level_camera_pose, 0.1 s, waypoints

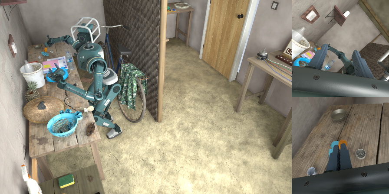R -1267 1216 2626, -65 51 56, 66 0 75, 4. L -781 943 1615, -52 -27 81, 76 -57 31, 55. Base. Camera 1349, -1 62 79, 100 1 0
R183804907435551556566500575004 L305736654448473581576443531055 B500500500

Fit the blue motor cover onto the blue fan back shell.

R183802902438559552564500577000 L305736654448474581576444531055
